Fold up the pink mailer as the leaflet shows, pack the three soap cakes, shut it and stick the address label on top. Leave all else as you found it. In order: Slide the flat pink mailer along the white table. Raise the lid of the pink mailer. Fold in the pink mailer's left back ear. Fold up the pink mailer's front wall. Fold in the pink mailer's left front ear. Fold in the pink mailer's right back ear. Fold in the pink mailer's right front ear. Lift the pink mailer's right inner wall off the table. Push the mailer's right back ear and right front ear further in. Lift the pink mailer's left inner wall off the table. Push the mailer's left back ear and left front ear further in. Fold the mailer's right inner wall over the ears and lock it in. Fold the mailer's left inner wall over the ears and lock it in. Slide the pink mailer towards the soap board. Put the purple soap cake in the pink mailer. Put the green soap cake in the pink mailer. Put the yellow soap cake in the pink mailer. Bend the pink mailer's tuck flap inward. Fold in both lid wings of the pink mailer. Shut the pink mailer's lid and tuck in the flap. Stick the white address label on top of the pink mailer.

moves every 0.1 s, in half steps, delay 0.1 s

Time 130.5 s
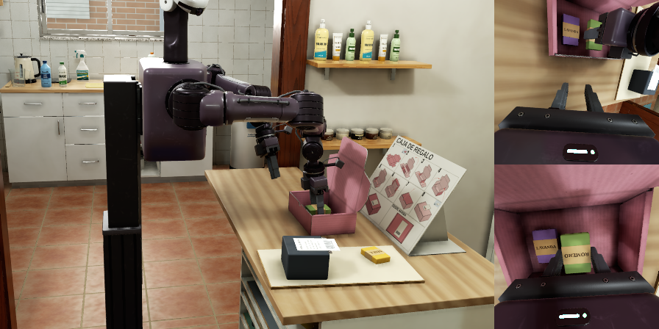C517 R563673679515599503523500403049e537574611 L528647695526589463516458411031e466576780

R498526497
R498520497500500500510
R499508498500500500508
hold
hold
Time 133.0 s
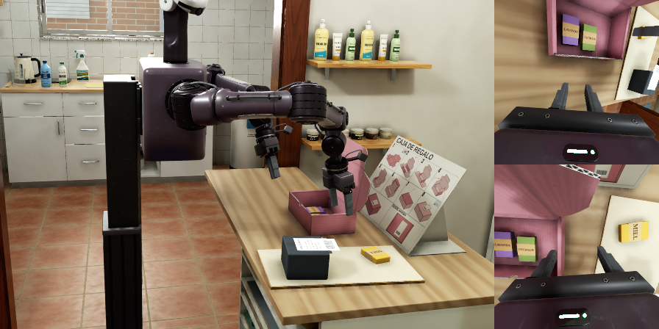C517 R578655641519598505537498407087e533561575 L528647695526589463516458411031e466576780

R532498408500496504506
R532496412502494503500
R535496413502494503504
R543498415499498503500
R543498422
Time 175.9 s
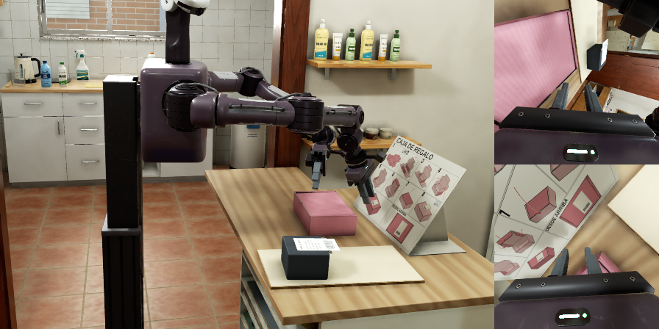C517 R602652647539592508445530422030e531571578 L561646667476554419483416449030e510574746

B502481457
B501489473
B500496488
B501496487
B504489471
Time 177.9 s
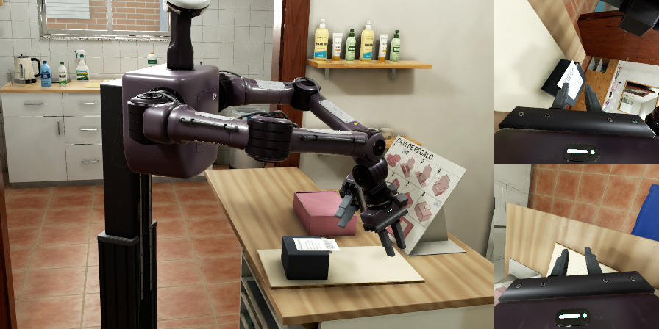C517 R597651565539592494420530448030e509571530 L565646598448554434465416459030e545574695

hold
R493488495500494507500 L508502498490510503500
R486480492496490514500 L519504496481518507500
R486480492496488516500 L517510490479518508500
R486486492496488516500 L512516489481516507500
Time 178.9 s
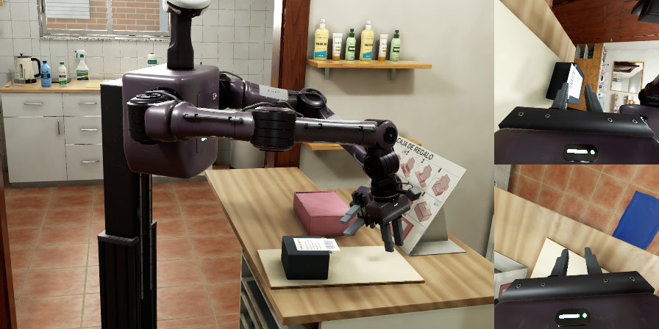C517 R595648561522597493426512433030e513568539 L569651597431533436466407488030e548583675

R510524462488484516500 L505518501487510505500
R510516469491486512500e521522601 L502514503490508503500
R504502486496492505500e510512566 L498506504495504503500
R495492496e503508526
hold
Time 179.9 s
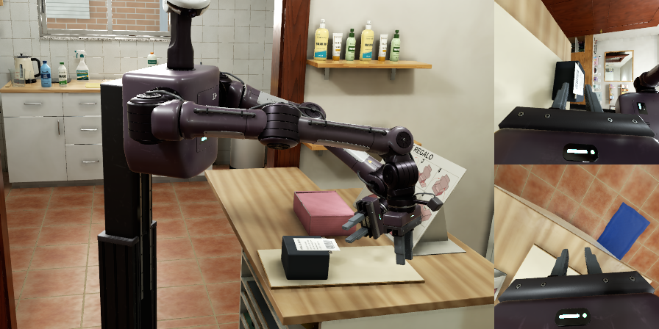C517 R599653554513598488434500425030e516570555 L571655597425525438470405498030e546590667

L460510467
L468506472
L470506476500498500500
L472506479
L481504488
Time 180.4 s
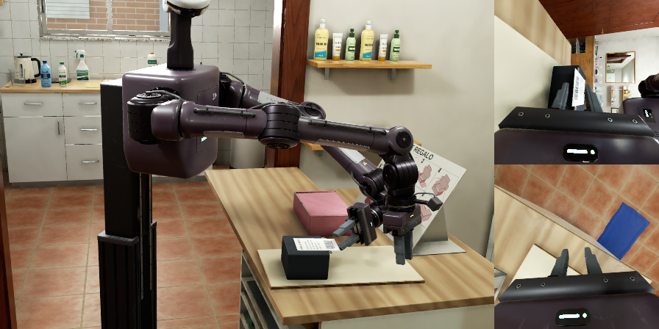C517 R598652554513598488434500425030e516570555 L562658589427526437469405498030e546590670

L491500496
hold
L496498500500500500470
hold
hold
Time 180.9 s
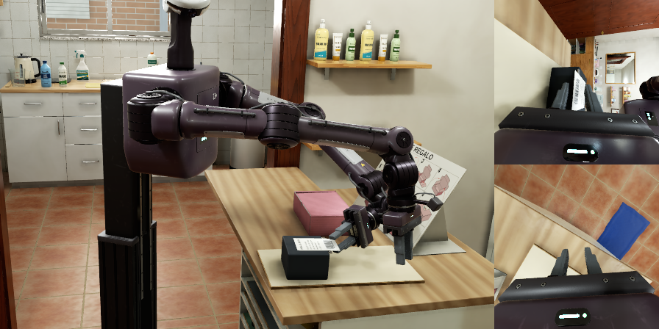C517 R598653554513598488434500425030e516570555 L561659588427526437469405498030e546590670

hold
hold
hold
hold
L498502501
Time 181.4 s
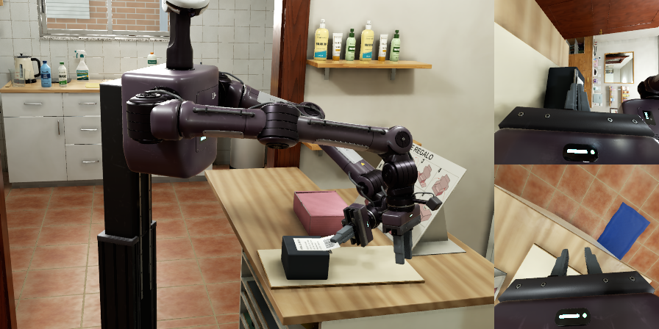C517 R598652554513598488434500425030e516570555 L560657588426524437470405499000e546590669

L498492501
L498478501
L498462501501500495500
L498454501
L496452500500500496500
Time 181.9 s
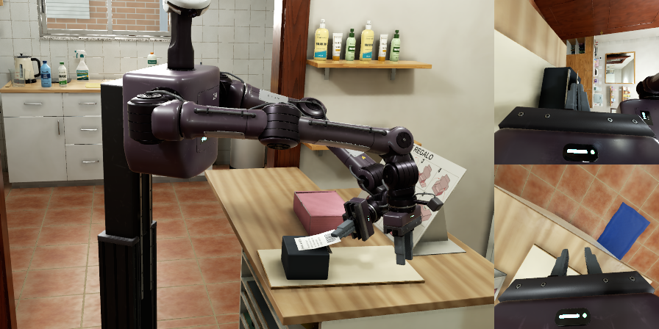C517 R599653554513598488434500425030e516570555 L561652588427526437468405498000e547587673

L496452500500500496500
L497452499
L497468499
hold
hold
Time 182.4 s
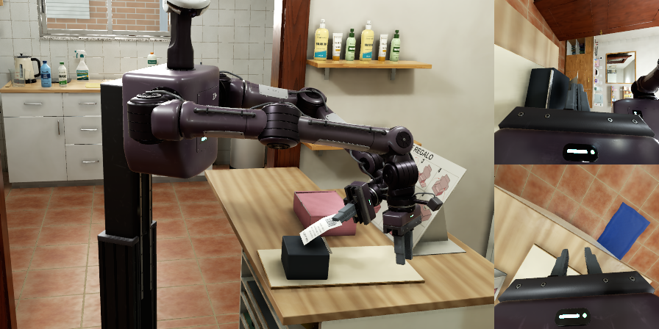C517 R598652554513598488434500425030e516570555 L561642589427528437466406498000e548580678

L497498499
hold
hold
L496496498502498499500
R494498497502500499500 L503486494502484499500
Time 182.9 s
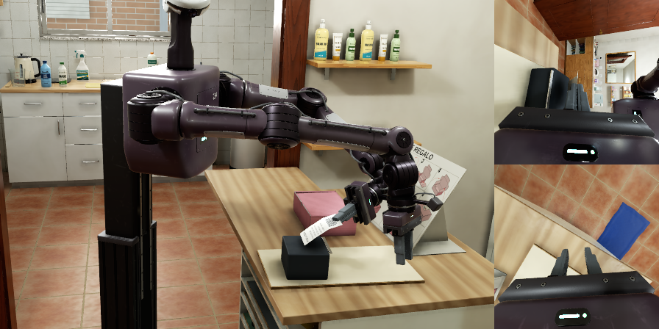C517 R598653554513598488434500425030e516570555 L561642588427528437466406497000e548580678

R496498498503500498500 L512474489503470498500
R496498500503498498500 L515468487504466500500
R495498499 L516466484503464501500
R494498497501498497500 L517470481503464501500e482516549
R495496499 L519472480503464501500
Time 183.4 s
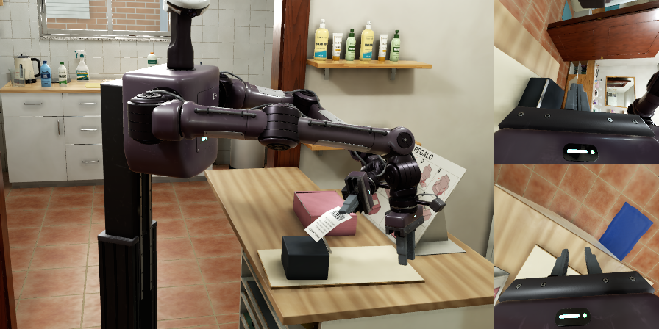C517 R600653554514599490435502424030e516571555 L565634585448530420468406485000e545583693

R494496497502500499500 L519474477503464501500
R493496500 L519478480503464501500
R493496500502500499500 L519480480502464499500
R490496499 L519480480502464499500
R491496496 L518482478503464501500
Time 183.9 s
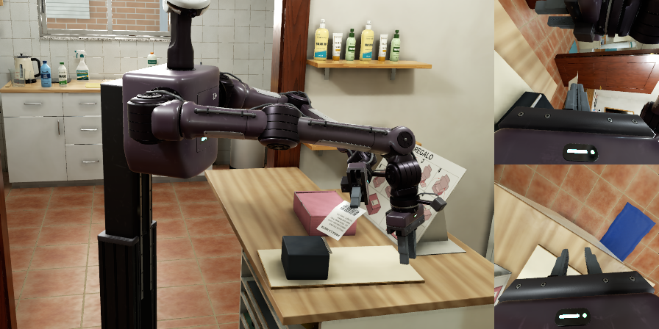C517 R601652554515599492435503424030e516571554 L572628579481533407477407472000e538587705

R491496496 L518484478503464501500
R490496499 L517486481502464499500
R490496499 L515488482503464498500
R491496496 L515488482503464498500
L514490485503464498500
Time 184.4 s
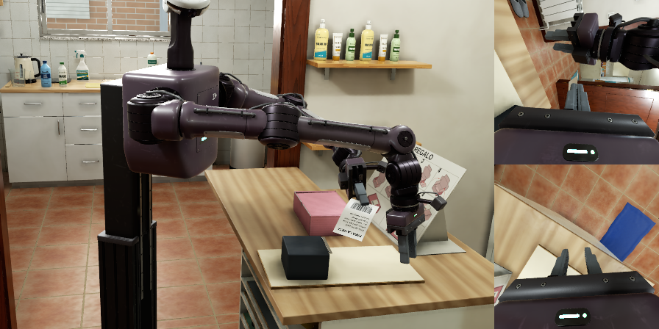C517 R601651553515599492435504424030e516571555 L577624574513535407488408463000e537590707

R491498496500502500500e502502511 L513492486503464498500
R491498496e502500508 L512492489503464498500
R493496495 L510494490502464499500
L509496492502464499500
R493498495 L508498493502464499500e512510468
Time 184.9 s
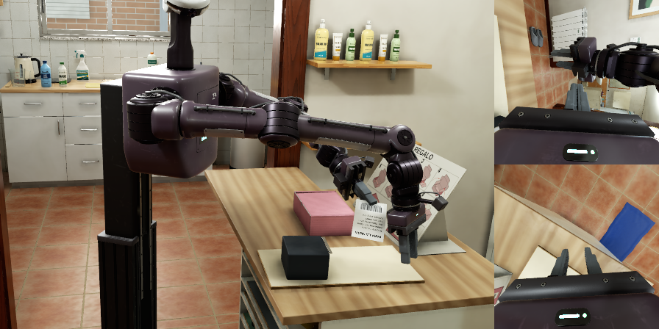C517 R601651552515599492434503425030e516570555 L581623571544537418501409459000e538593704

R492498493502502499500 L508498493501464497500e512512465
L509500495501464497500e510518462
R492496493 L504506495501464497500e510520457
L502508496501464497500
R492496498 L499510498499464498500
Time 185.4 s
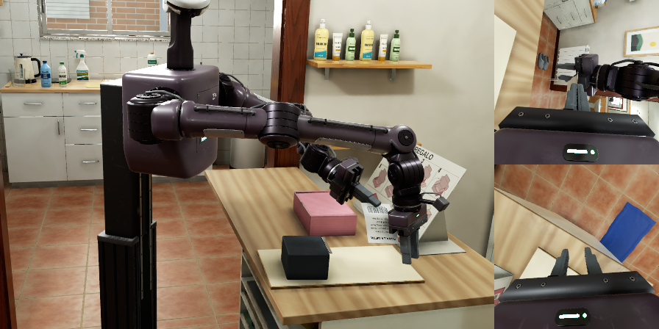C517 R601650551515599492434504425030e516570555 L583624570568537436512409461000e540596696

R490494499 L499512498498464497500
R488494500497500499500 L500514500498464497500
R488494500 L497518499500464496500e521478428
R489494502498500501500 L496522500500464496500e521474421
R488492503 L495526499499464494500
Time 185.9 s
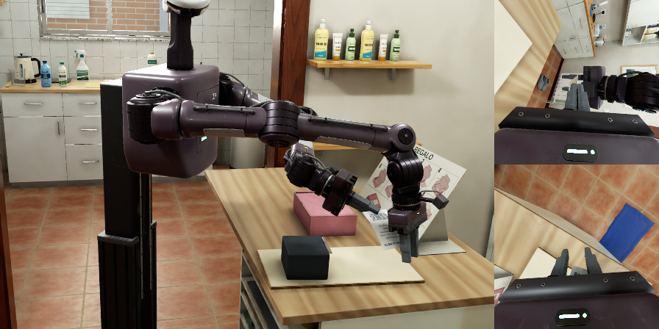C517 R601649551515598491434503425030e516569555 L583629570588534465523408469000e545593676

R485492506497500502500 L495532499499464494500
R484490505497500502500 L495534499499464494500
R484490509497500502500 L491532501499466494500
L493518500500480496500
L496506500499494498500
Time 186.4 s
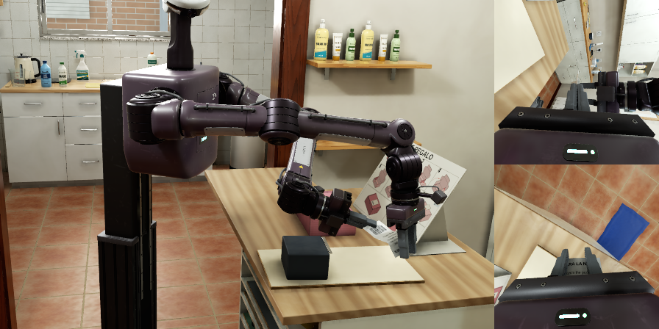C517 R600647552513598488434500425030e516568556 L582637569596528491526406477000e545592658

hold
hold
hold
hold
B500500502
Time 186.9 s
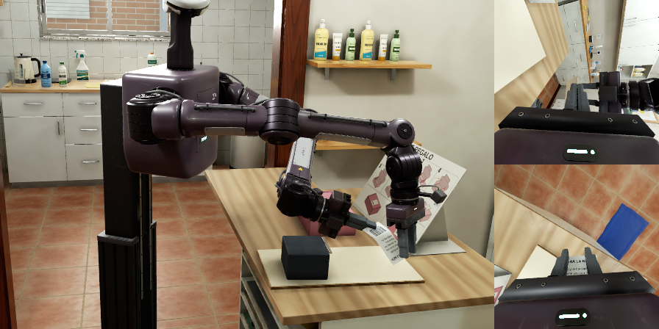C517 R600647553513598488434500425030e516568557 L582637569596528492526406478000e544593656

B499499509
B497497520
B496495532
B495494541
B494493550
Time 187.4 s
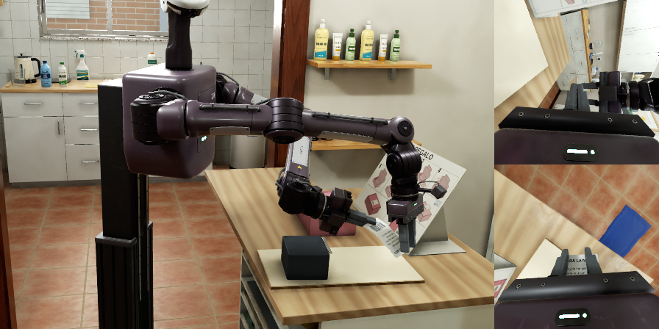C517 R603647563514598489439500420030e518568560 L584638579596528499527406479000e541593661

B493492557
B493491564
B492491569
B492490574
B491490577
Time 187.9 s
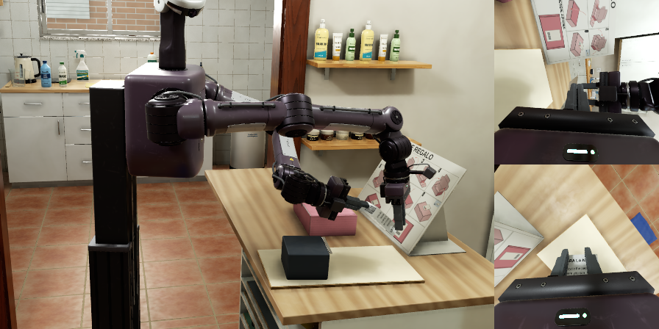C517 R607648605516598493463500407030e527568580 L585638614593528525532406487000e520593684

R489498497 B491489578
B491489577
B492489575
B492490571
B492491567
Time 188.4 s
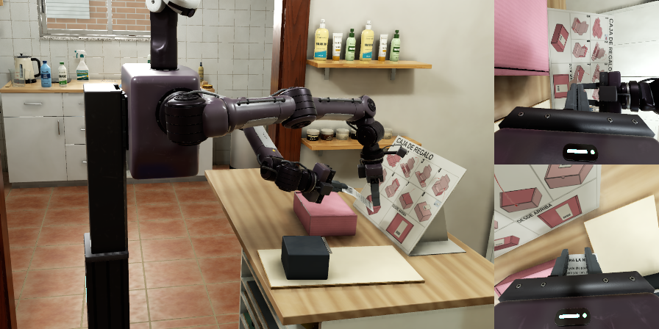C517 R598647649518598498491500400030e530568602 L575637652582528551534406497000e492593699

B493492561
B494493554
B495494545
B495495536
B496496526
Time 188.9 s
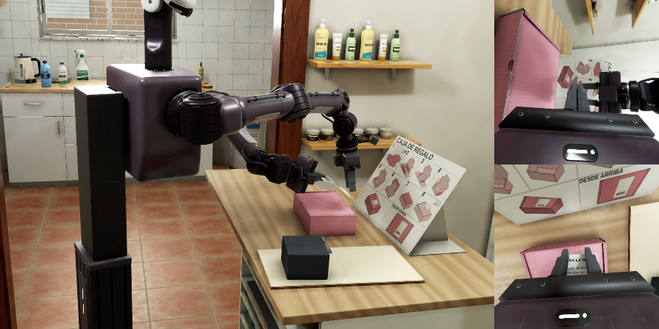C517 R586647676518598502511500401030e528568617 L562638675570528566534406504000e472593705

B498498516
hold
hold
hold
hold
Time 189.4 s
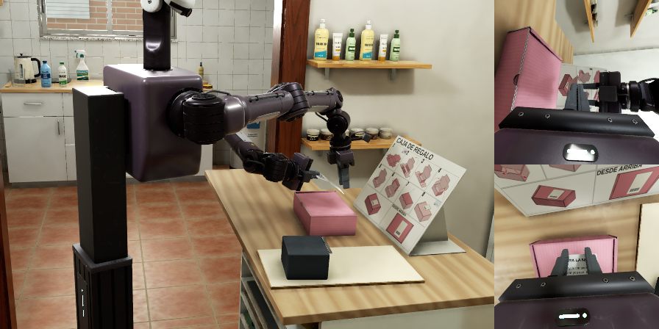C517 R584648680517598502514500401030e527568619 L560638678568528568534406505000e469593705

hold
R503490482505502504500 L496504498
R514486471508504507500 L498512497
R516494475508502507500 L501518495
R507508484 L502518492
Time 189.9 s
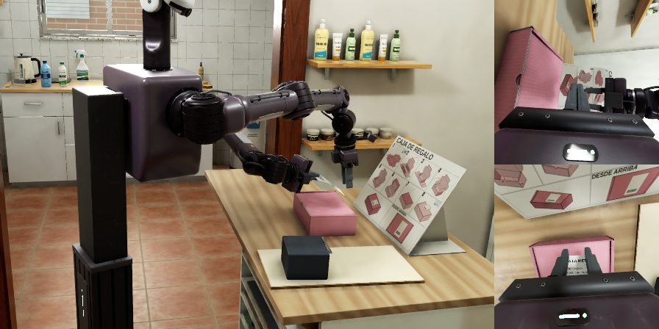C517 R587646677514599507512505401030e531566613 L560640677568528568534406505000e469594704

R497512495501498502500 L500516496
R489502502500498500500 L498514497
R481488504494498494500 L498512497500502500500
R478478501490500490500 L498510497
R481482499493500492500
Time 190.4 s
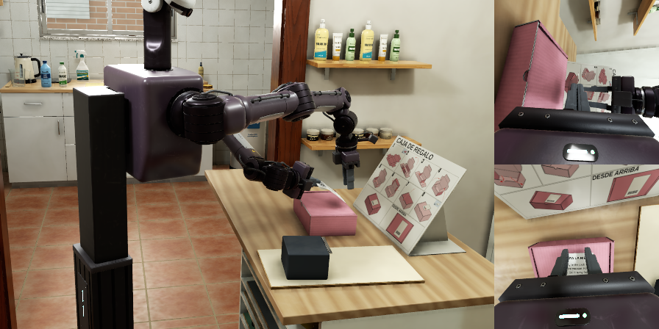C517 R586645678516599503513501401030e530566616 L561644676569528567534406504000e470595702

L497500499
hold
hold
R494498494
hold
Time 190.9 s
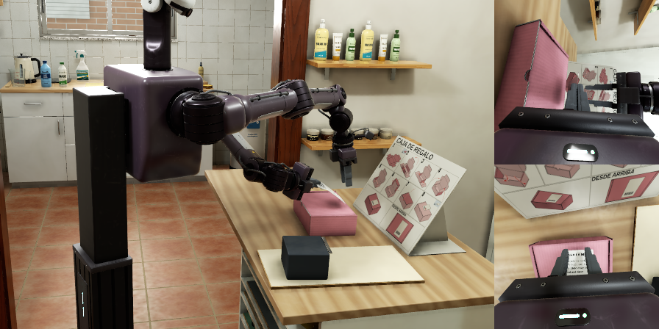C517 R585645678518598503514500401030e530565616 L561645676569528567534406504000e470595702

L496498500
L496498500
L496498500
hold
hold
R490516494 L497514499
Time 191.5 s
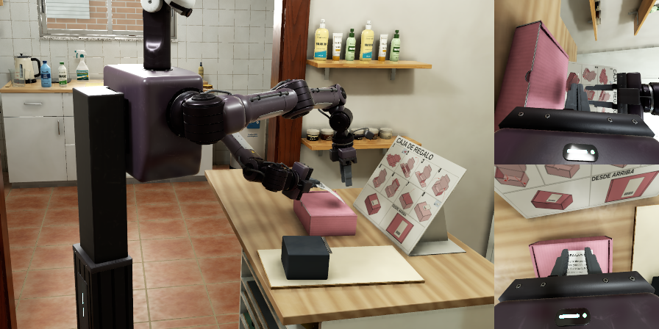C517 R585645678518598503514500401030e530565615 L560645676569528567534406505000e470595703

R488530495 L497530499
R488536495 L496534498
R488532495 L495530499
R489532493 L492528498
R490530494 L489526497
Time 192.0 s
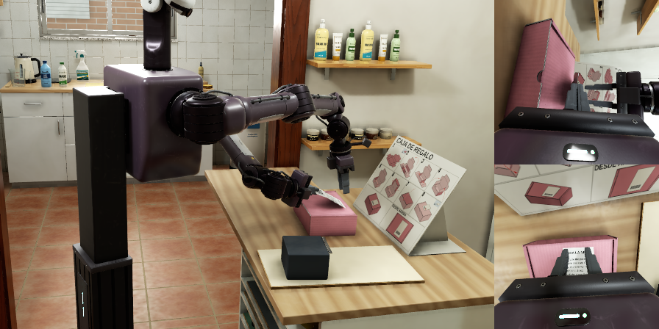C517 R583653678518598503514500401030e531569614 L560653676569528567534406504000e471598700

R491530496 L489526497
R493528495 L490524499
R494522494 L493516500
R495516496500500500500 L495506499
R495516496
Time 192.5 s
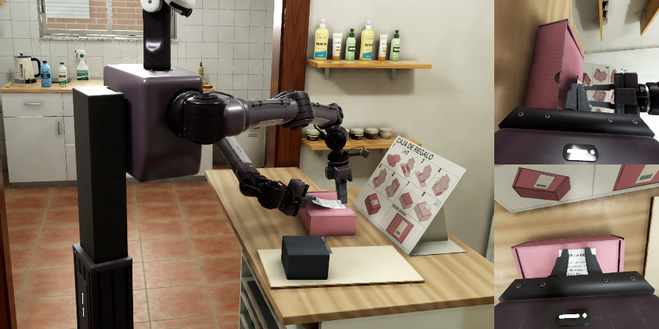C517 R583661677518598503514500401030e530574615 L558659676569528567534406504000e471600699

R494512497
R494508494
hold
hold
L496500498498500501513
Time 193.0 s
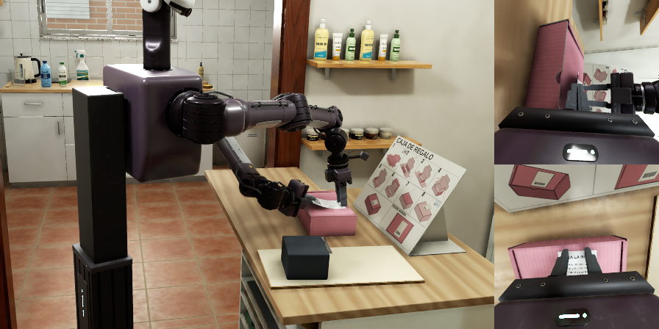C517 R583662677518598502514500401030e529575616 L558659676569528567534406504000e471600698

hold
hold
hold
hold
hold
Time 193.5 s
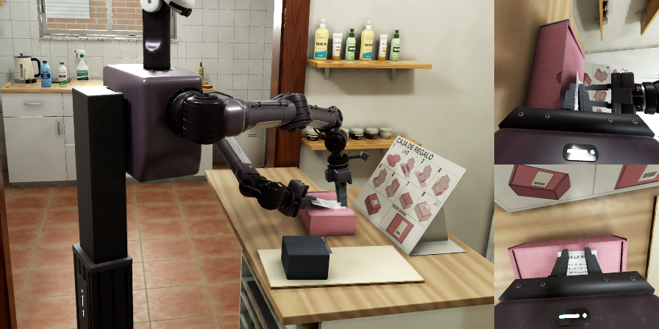C517 R583662677518598503514500401030e529575616 L558659676569528567534406504013e471600698

L500498500
hold
Le500496504
hold
hold
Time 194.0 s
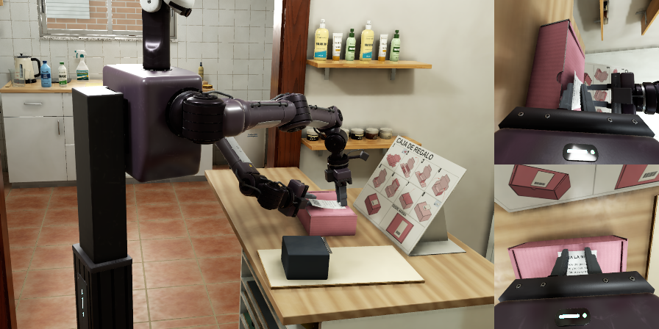C517 R583662677518598503514500401030e529575616 L558659676569528567534406505013e470599699

hold
Le504494502
L485496497
L463488496
L449490495
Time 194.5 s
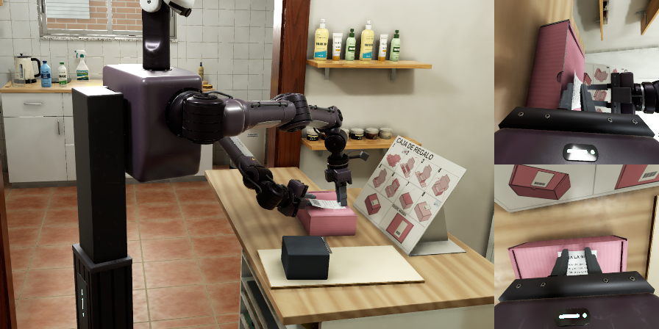C517 R583662677518598503514500401030e529575616 L555658675569528567534406505013e470598701

L445498493
L453512495499500503500
L467526496500500504500
L485534497501498506500
L502532499500498507500
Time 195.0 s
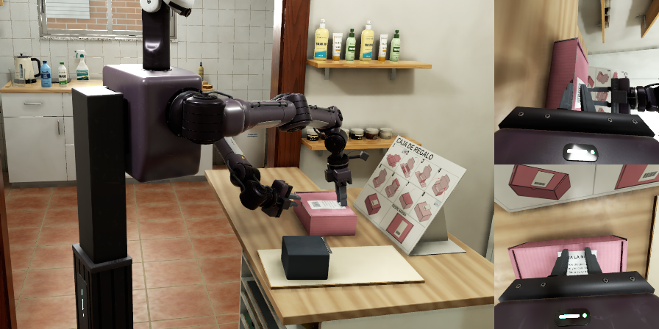C517 R583662677518598503514500401030e529575616 L544662674568530567536407505013e467599703

L512526500499500505500
L517518502
R482510492 L514508501499500503500
R464510490 L506502499
R447510489499500503500
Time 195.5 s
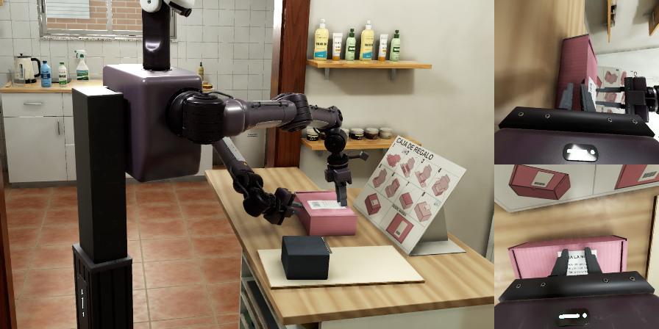C517 R582662677518598503513500401030e531574615 L547667674566533567540408506013e468602701

R441510490
R439510491
R439510491
R439510491
R440510493
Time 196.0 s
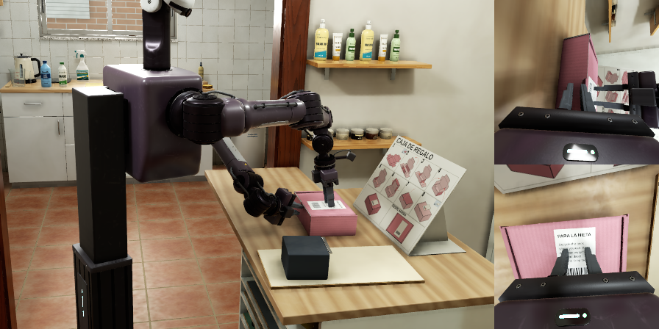C517 R569662675518598502513500401030e537571605 L547667674566533567540409506013e468602701

R442510492
R442510492
R455508494
R472508495
hold
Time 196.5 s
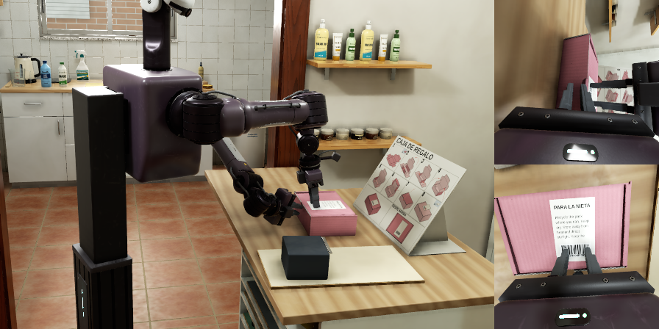C517 R558663674519598503513500401030e539570603 L547667674566534567540409506013e467602701

hold
R492504498 L499496503
R493486495 L488488507500498504500
R497466490501500502503e502472492 L475478517498496508507
R506450471e509446476 L469476534497496511500
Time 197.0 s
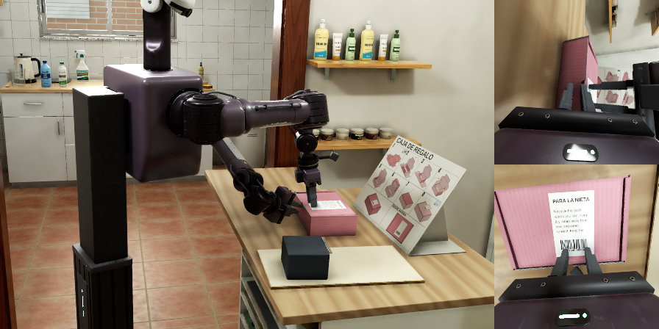C517 R558660673517598503514500401030e540568601 L545665676564537568544410507013e465602704

R513448446500500500506e516446456 L466476554497496511517
R520448426e518444439 L466476573497496511500
R525446414500500500510e517448426 L467476586498496513527
R527446411 L468476588498496513500
R524450417 L469478582497494511500
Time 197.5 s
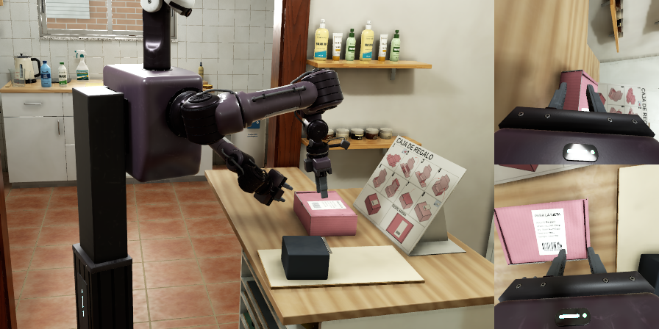C517 R563647656518598503514501401040e544554587 L537659694557545569553416511040e452601717

R512470449 L479486551500496507500
R503490485 L491496517
hold
hold
hold
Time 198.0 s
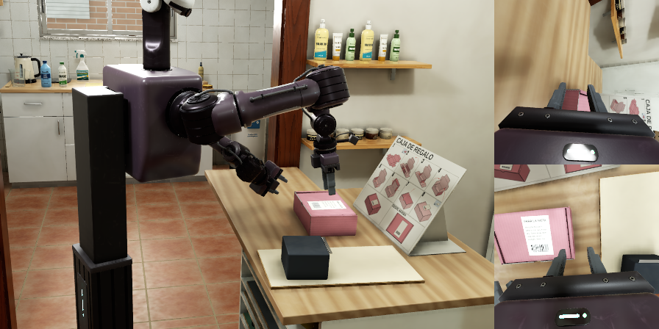C517 R566641647517598503514501401040e545551575 L533657703554548569556418513040e442601723

hold
hold
L498498497
hold
L499500498
